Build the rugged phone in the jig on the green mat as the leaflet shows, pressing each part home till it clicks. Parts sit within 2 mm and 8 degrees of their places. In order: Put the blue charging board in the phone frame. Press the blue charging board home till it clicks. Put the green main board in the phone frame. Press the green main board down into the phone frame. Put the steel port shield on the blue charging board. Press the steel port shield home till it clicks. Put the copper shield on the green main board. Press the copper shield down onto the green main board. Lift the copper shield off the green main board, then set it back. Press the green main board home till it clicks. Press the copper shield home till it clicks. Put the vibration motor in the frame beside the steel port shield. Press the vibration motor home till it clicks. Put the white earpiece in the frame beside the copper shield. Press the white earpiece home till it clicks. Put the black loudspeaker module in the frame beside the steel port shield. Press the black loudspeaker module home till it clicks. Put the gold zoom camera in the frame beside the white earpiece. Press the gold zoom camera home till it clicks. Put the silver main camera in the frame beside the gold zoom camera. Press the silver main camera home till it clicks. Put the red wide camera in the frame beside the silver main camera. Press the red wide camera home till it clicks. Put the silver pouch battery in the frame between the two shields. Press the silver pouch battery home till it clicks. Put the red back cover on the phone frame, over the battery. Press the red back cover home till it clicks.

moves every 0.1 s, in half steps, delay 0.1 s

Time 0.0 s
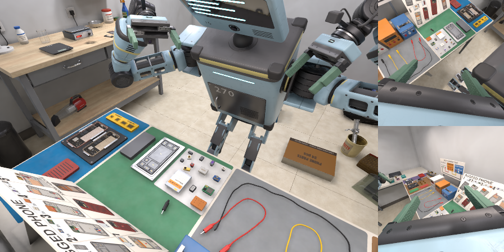C539 R478547393533521408408486463110e423600462 L574566378438577485490510599110e650574344

hold
B496502500
B485508500
B470515500
B458521500
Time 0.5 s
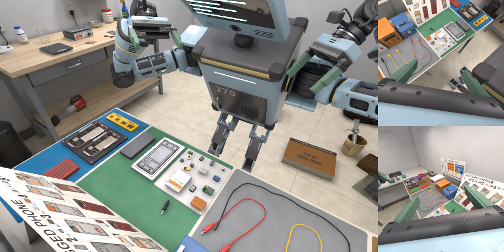C539 R483548395534521408408487463110e429600466 L579566380438577486490510599110e656574348

B452524499
B451524499
B455522500
B465517500
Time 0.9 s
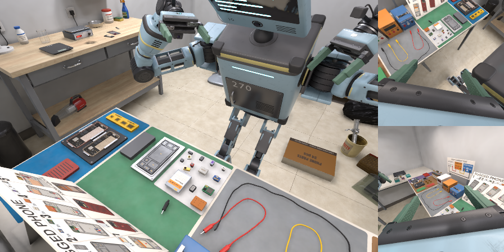C539 R504547407533521408408486463110e449600477 L600566392438577485490510599110e675574359

B479510500
hold
hold
hold
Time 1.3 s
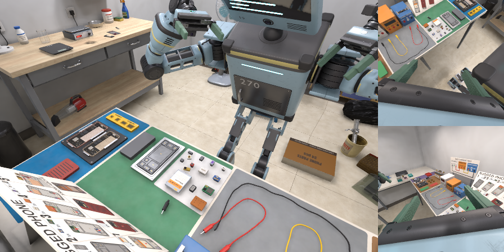C539 R509547410533521408408486464110e454600480 L605566395438577485490510599110e681574362

hold
hold
hold
hold
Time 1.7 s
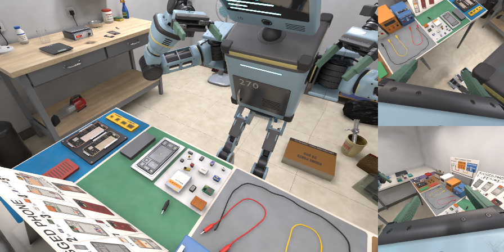C539 R509547410533521408408486463110e454600480 L605566395438577485490510599110e680574361

hold
R502502499
R505506494504500499500
R507516485511502495500
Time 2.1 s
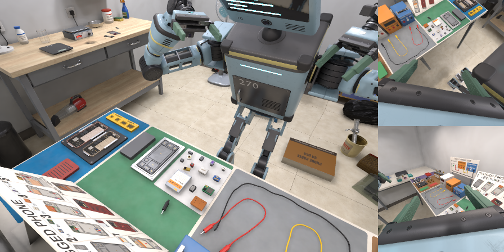C539 R509547409533522408408487463110e454600479 L605566395438577485490510599110e680574361

R511526477517504493500
R513538471521506492500e502488486
R519546464526508491500e501486484
R519556462532510490500e505480479
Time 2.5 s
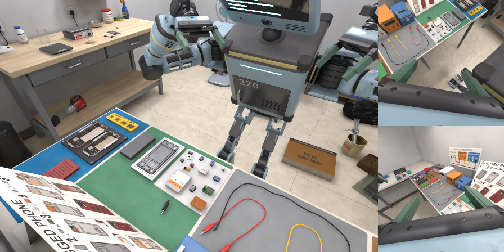C539 R512555403531534411406498466110e455597476 L605566395438577485490510599110e680574361

R523566459535512490500e507478475
R521574460537516490500e507478475
R519580462539520492500e509476471
R514584465538524495500e511474470
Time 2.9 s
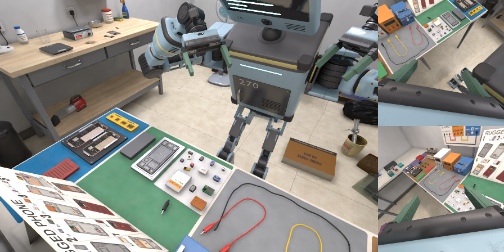C539 R517570395525555420403513479110e457593470 L605566395438577485490510599110e680574361

R510588469538528498500e510472473
R504588475534532500500e511470475
R499584481532534504500e511470475
R491582487529534506500e513472476
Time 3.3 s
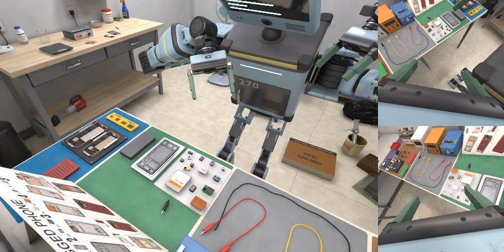C539 R518589389508574433401516505110e459587465 L605566395438577486490510599110e680574361

R486572490525534507500e512472479
R481564494520532508500e510476483
R479556498517528510500e510476486
R478548501514526510500e510484486
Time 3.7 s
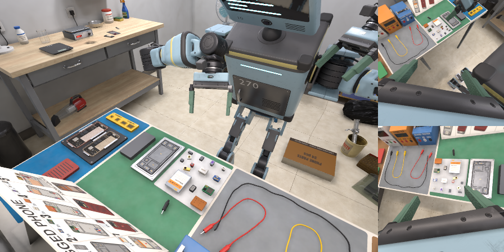C539 R514603388489584446405507530110e461581461 L605566395438577486490510599110e680574361

R481536501510522507500e506486491
R486526500507516507500e504490492
R490514500503510505500e504490495
R496508501
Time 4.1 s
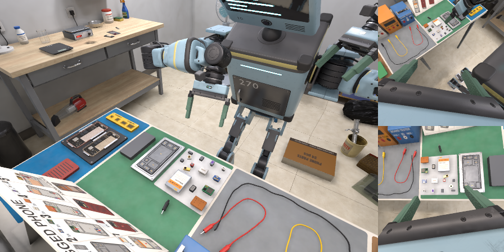C539 R511609388479586453409500542110e463579459 L605566395438577485490510599110e680574361

hold
hold
hold
R504508492500502500500
R508518480501504502500
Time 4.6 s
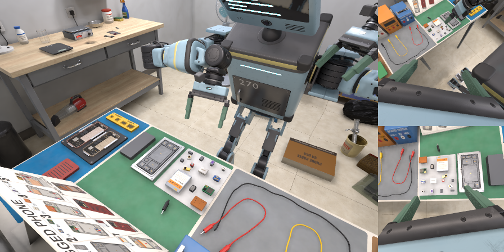C539 R511610388478586453410500543110e463579458 L605566395438577486490510599110e680574361

R514536461503506500500
R521552443502510499460
R524566431502512499460
R525568425502514499460
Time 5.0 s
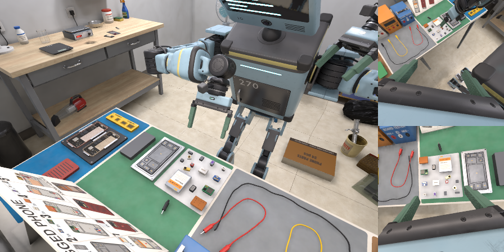C539 R514618378476586456412500548096e470584449 L605566395438577485490510599110e680574361

R525568425502514499460
R526564430500512500460
R521560443500508500460
R516552457500506500472
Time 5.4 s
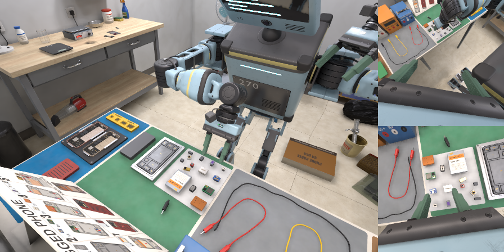C539 R520633363473587460417500556038e481591438 L605566395438577485490510599110e680574361

R511538470
R507528483
R503516493
R500506497
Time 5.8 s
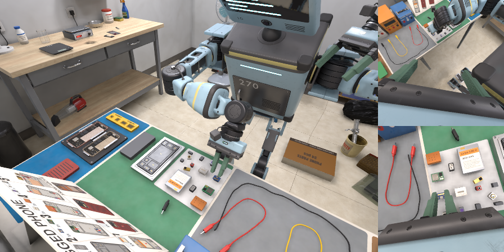C539 R522641357472588461418500558018e485594435 L605566395438577486490510599110e680574361

hold
hold
R503508500
R503516500
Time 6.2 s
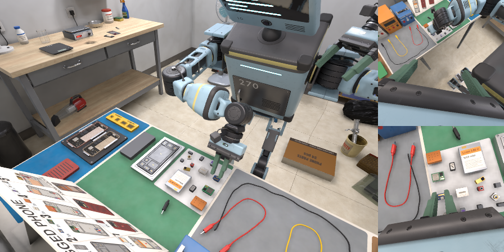C539 R522642357472587460418500558018e485595435 L605566395438577486490510599110e680574361

R501518502
R500516500
R500510500
hold
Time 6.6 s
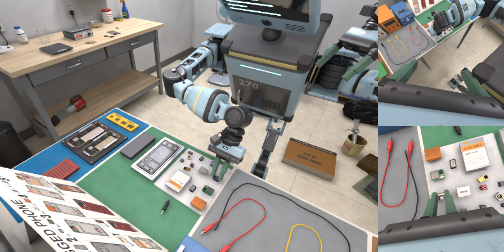C539 R523645357472587460418500558018e485596435 L605566395438577486490510599110e680574361

hold
R500500500500498500490
hold
R500500500500500500500
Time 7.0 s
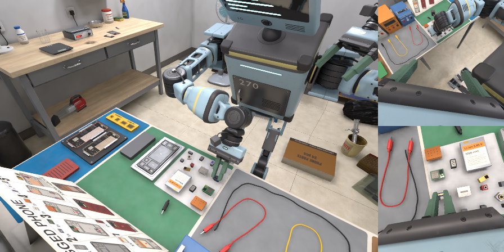C539 R523645357472587460418500557009e485596436 L605566395438577486490510599110e680574361

hold
hold
R500500500500500500497
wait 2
R500490500
R500476500
R498460501e496472501
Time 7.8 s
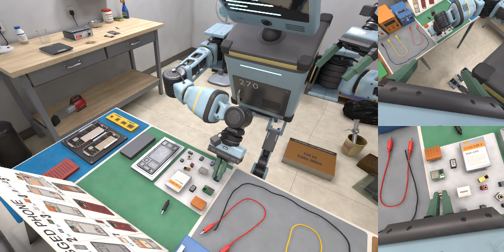C539 R523643357472587460418500557008e485595435 L605566395438577486490510599110e680574361

R495454506
R482462520
R467476536
R447490553
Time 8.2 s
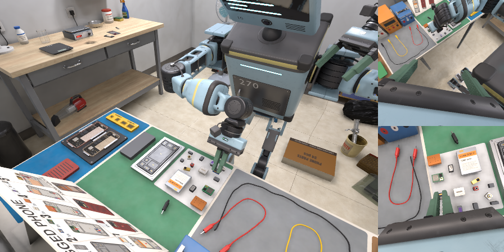C539 R520635360472587460418500557008e480590439 L605566395438577486490510599110e680574362

R436498565
R429502573
R429500576
R429500576502500499500
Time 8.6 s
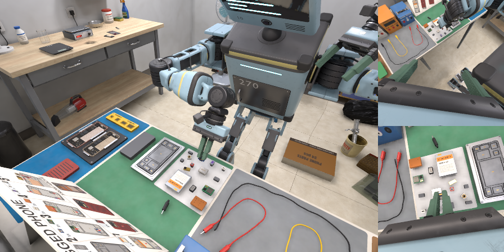C539 R506634374472587460418500557008e466591454 L605566395438577486490510599110e680574362

R429500576e446494586
R429502573e452494588
R431502569e457498592
R444510560e470504578
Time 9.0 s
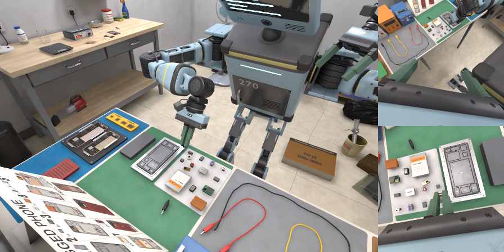C539 R491634390472587460418500557008e455591473 L605566395438577486490510599110e680574361

R457518546e480506561
R472524530
R484522516
R493514507
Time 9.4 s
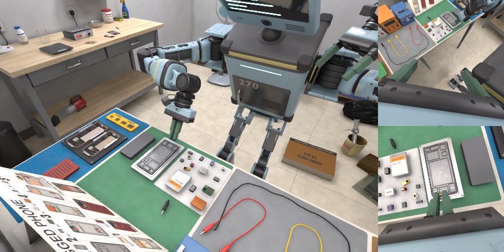C539 R483638399472587460418500557008e452593483 L605566395438577485490510599110e680574361

hold
hold
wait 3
R499500498
hold
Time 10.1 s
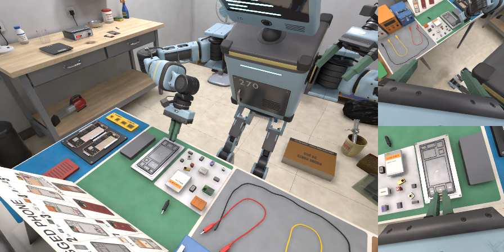C539 R482639399472588460418500557008e452593484 L605566395438577486490510599110e680574361

R500500497
hold
hold
R494500492
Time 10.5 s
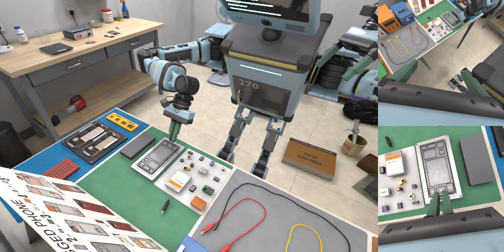C539 R482639399472588460418500557008e452593483 L605566395438577486490510599110e680574361

R488504484
R488508484
R492514489
R495516493
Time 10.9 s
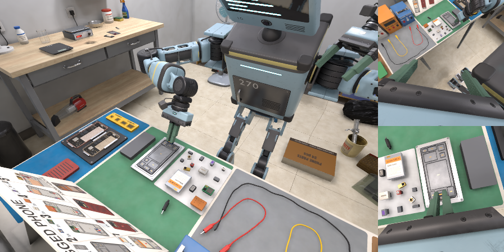C539 R480640396472588461418500557008e453594482 L605566395438577486490510599110e680574361

R498514497
R500508500
R500504500500502500505
hold
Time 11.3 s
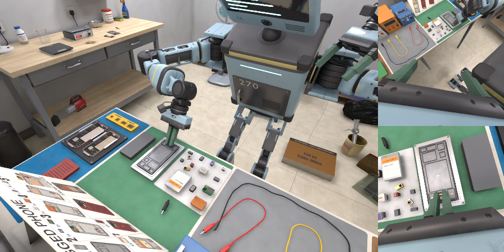C539 R480643396472588460418500557009e453595482 L605566395438577486490510599110e680574361

R500500500
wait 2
R498498497
R495498493
R495504493
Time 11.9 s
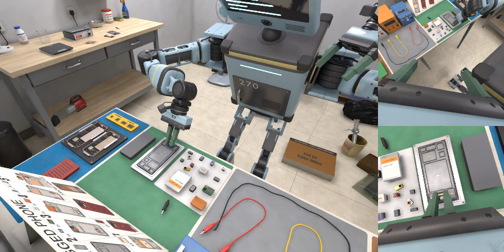C539 R480643395472588461418500558013e453595481 L605566395438577486490510599110e680574361

R499510498
R498516501
R500522503
R498526501
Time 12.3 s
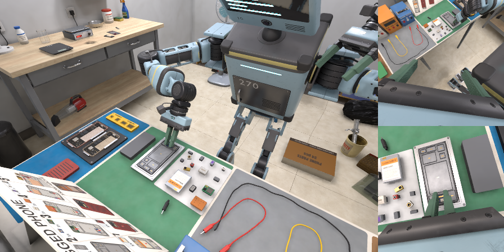C539 R479643395472587460418500558013e453596482 L605566395438577485490510599110e680574361

R498530501
hold
R498532501
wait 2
R498520501
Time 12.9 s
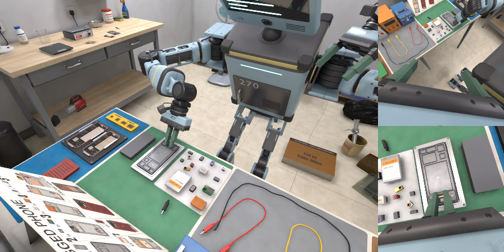C539 R479643395471586459418500558013e453596482 L605566396438577485490511599110e680574361

R498506501
R498484501e497484502
R500464500e497474500
R509452491
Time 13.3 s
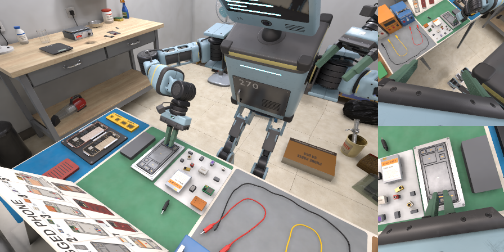C539 R479640395472587461418500558013e453593481 L605566395438577486490510599110e680574361

R518458480
R530474456498500501500
R543490437498500501513
R554498424498500501500
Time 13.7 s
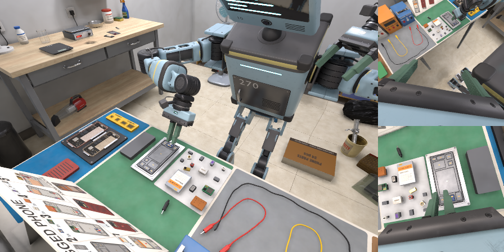C539 R485634386472587460418500558014e456591471 L605566395438577485490510599110e680574361

R560498418497500502500
R563500416e554496410
R563500416497500502500e557494418
R560500415e563494420
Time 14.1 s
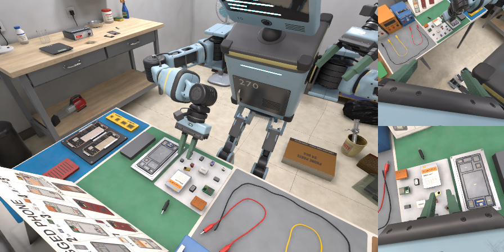C539 R498634368470586459419500558026e467590452 L605566395438577485490510599110e680574361

R563500416
R559502421497500502500
R552504428
R540518442
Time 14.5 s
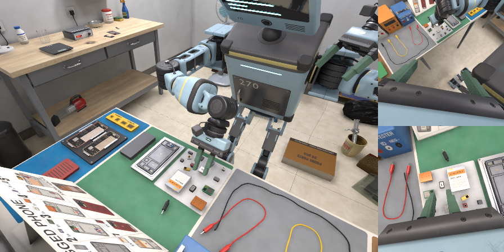C539 R511634351469585458419500558026e482590437 L605566395438577485490510599110e680574361

R530530456
R519532474
R510526486
R504514495
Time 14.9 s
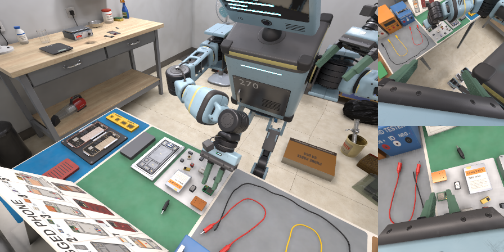C539 R515640345470585458419500558026e489593432 L605566395438577486490510599110e680574361

R502506499498498501500
hold
hold
R500508500
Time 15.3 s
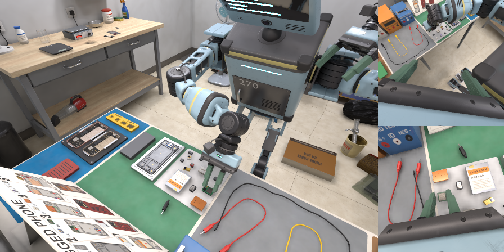C539 R516641345469585457418500557026e489594432 L605566395438577486490510599110e680574361

R500516500
R500518500
R500516500
hold
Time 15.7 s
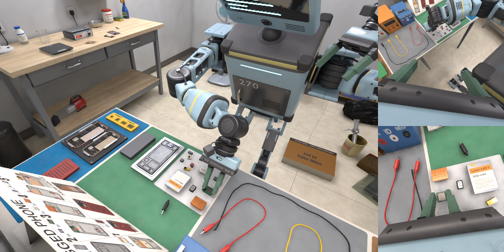C539 R516645344470585457418500557026e490596433 L605566395438577486490510599110e680574361

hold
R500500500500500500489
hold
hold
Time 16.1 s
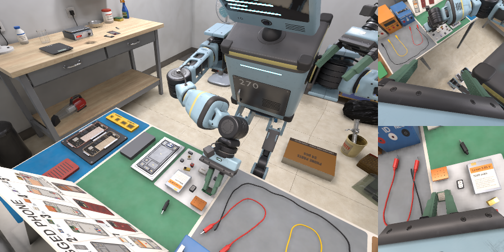C539 R516645344470585457418500557018e490596433 L605566395438577486490510599110e680574361

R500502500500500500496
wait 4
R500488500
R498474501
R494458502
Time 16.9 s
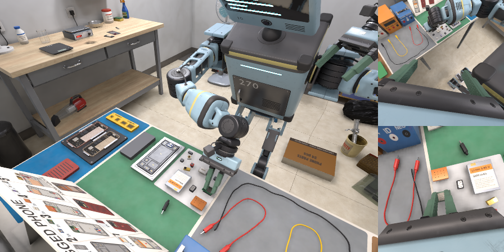C539 R516642345469585457418500557017e489594433 L605566395438577486490510599110e680574361

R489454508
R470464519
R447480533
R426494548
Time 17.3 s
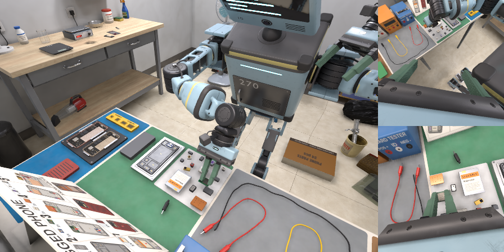C539 R509635349469585457418500557018e483591437 L605566395438577486490510599110e680574361

R412498556
R407500559
R407500559e433496575
R407502559502502499500e438492579
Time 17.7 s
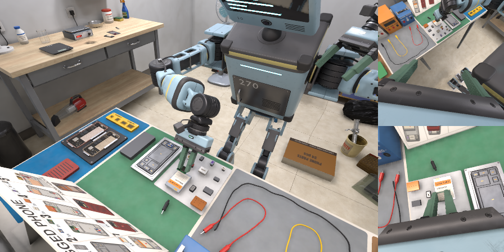C539 R490634361469585456418500557017e468591451 L605566395438577486490510599110e680574361

R410502560
R423510550
R439516539500500500500
R460522526
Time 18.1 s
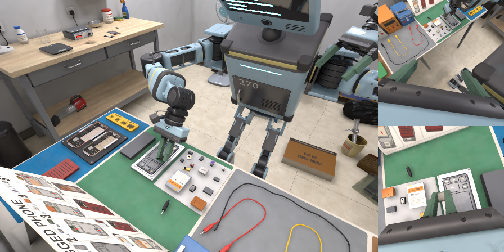C539 R473636372470585457418500558017e459592466 L605566395438577486490510599110e680574361

R476522515
R489516505
hold
hold
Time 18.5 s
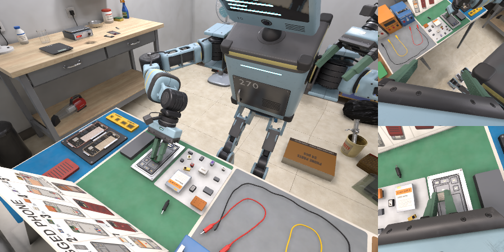C539 R470640374470585457418500558017e457593469 L605566395438577486490510599110e680574361

hold
R496500491
R490502483
R489508481
R490512485
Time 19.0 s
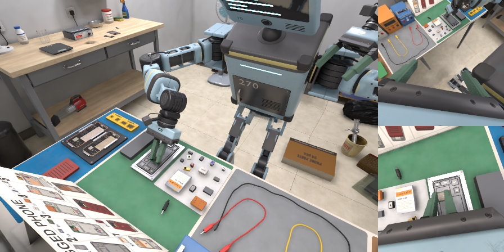C539 R469640371470585457418500558017e458594467 L605566395438577486490510599110e680574361

R494514492
R498514497
R500510500
R500504500500500500510
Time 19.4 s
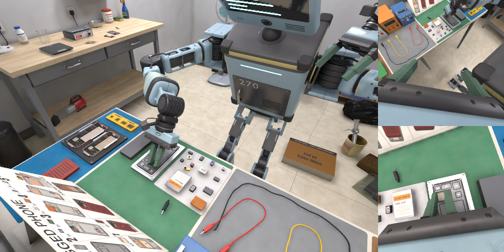C539 R468643370470585457418500558017e459595466 L605566395438577486490510599110e680574361

R500500500500500500505
hold
hold
hold
